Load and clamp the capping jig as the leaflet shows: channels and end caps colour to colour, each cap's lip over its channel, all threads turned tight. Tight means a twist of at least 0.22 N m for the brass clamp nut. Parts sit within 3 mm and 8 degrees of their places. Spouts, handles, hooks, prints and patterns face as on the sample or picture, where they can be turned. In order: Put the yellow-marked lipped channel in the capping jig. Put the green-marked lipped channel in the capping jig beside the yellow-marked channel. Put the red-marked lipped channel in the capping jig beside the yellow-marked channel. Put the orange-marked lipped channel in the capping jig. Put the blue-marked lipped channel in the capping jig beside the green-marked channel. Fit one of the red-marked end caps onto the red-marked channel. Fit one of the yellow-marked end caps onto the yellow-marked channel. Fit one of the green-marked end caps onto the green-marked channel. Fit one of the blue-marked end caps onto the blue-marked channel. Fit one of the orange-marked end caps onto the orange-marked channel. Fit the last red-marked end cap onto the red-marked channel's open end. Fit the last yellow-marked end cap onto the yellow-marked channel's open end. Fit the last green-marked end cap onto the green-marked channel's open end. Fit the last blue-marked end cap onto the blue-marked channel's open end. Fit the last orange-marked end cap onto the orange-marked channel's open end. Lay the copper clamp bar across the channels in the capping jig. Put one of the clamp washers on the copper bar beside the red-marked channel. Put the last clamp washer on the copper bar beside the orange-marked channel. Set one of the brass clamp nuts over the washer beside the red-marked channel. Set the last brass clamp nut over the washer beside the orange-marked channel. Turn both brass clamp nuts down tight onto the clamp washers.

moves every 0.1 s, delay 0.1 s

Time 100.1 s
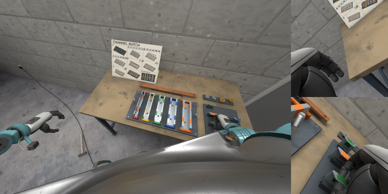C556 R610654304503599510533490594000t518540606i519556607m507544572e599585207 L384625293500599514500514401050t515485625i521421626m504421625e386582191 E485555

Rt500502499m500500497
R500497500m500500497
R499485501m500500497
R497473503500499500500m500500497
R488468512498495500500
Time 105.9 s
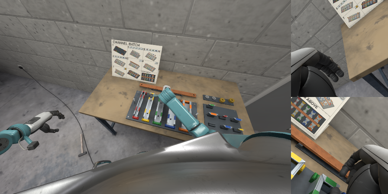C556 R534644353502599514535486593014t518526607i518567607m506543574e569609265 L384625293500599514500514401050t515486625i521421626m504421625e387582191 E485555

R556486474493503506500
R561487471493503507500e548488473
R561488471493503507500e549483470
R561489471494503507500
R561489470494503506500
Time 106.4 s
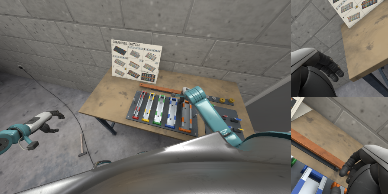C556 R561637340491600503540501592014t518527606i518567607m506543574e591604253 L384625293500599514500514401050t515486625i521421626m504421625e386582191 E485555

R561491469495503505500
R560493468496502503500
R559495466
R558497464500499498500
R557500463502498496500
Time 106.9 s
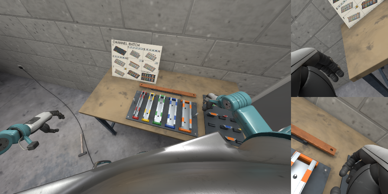C556 R592632323483598497543510590014t518527606i518567607m506543574e608590232 L384625293500599514500514401050t515486625i521421626m504421625e386582191 E485555

R555504461504497492500
R553509458507495489500
R547515460508495488500e478488455
R538523466507496489500e476497468
R525528478505497492500
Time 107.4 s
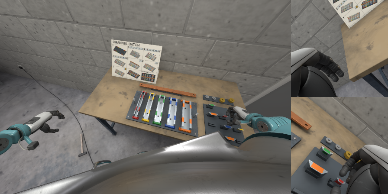C556 R621635303497600505537497593014t518527606i518567607m506543574e605578207 L384625293500599514500514401050t515486625i521421626m504421625e386582191 E485555

R512527490
R503520498
hold
hold
R499500500
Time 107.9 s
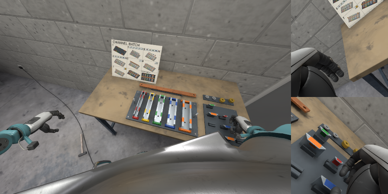C556 R628646297504599509534490594014t518527606i518567607m506543574e601580203 L384625293500599514500514401050t515486625i521421626m504421625e386582191 E485555

hold
R500502500t500502500i500498500
R500511500t500505500i500496500
R500520501
R500520501i500496500
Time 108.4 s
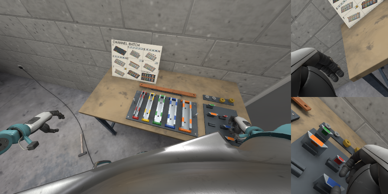C556 R628649298504599509534490593010t518529606i518565607m506543574e601580204 L384625293500599514500514401050t515486625i521421626m504421625e386582191 E485555

R500515500i500496500
R500508501t500501500i500496500
R501503502t500502500i500496500
R501502502t500503500i500495500
R500502502t500503500
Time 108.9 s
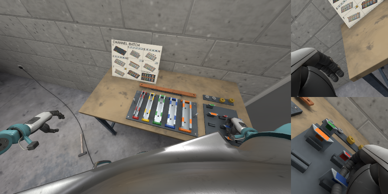C556 R628654298504599510534490593004t518533606i518560608m506543573e600583206 L384625293500599514500514401050t515486625i521421626m504421625e387582191 E485555

R500501502t500503500i500495500
R500501502t500503500i501495500
Ri501495500
Rt500503500i501495500
Rt500503500i500501500
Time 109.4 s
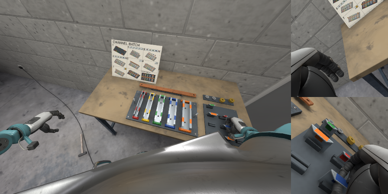C556 R628654299504599509534490593000t518537606i519554608m506543572e600584207 L384625293500599514500514401050t515486625i521421626m504421625e386582191 E485555

Rt500503500
Rt500499500i500498499
Rt500501498i500495498m500501500
Rm500500497
hold
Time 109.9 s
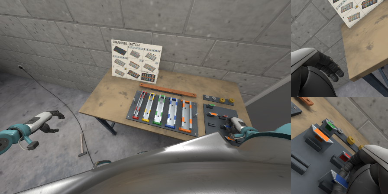C556 R628654299504599509534490593000t517538606i519553608m506543572e600584207 L384625293500599514500514401050t515486625i521421626m504421625e386582191 E485555

R500501500m500500497
R500493500m500500497
R500479500
R496467503500499500500m500501498
R490461508499498501500
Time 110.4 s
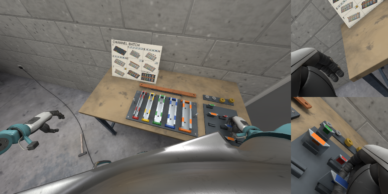C556 R628649299504600509534490593000t517538606i519552608m506544568e601582206 L384625293500599514500514401050t515486625i521421626m504421625e386582191 E485555

R478463518498496502500
R465470530496494503500
R455476538495493503500
R451479541494492503500
R448482542495492503500
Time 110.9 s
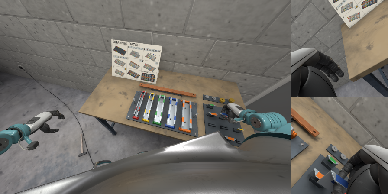C556 R612633312499600503525497597000t517538606i519552608m506545567e606582212 L384625293500599514500514401050t515486625i521421626m504421625e386582191 E485555

R447484542496494503500
R447487541498496502500
R445490540499499501500
R444494538502502500500
R443499537504506499500
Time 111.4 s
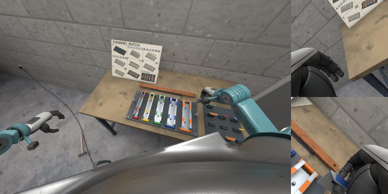C556 R583626333496600498519503598000t517538606i519552608m506545567e609590241 L384625293500599514500514401050t515486625i521421626m504421625e386582191 E485555

R442503535506508498500
R441506535508509498500
R449514529507508498500
R466527519505506498500
R483533509503503499500
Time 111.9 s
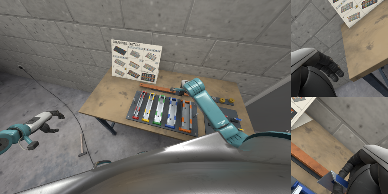C556 R556631350501600508532492594000t517538606i519552608m506545567e589603263 L384625293500599514500514401050t515486625i521421626m504421625e387582191 E485555

R494530503
R499520500
R500510499
R500504500
hold
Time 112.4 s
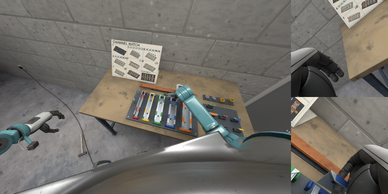C556 R553641352501599510534490594000t517538606i519552608m506545567e583606262 L384625293500599514500514401050t515485625i521421626m504421625e386582191 E485555

hold
hold
R501505499502502499500
R501511498504503498500
R499514497
R499512498
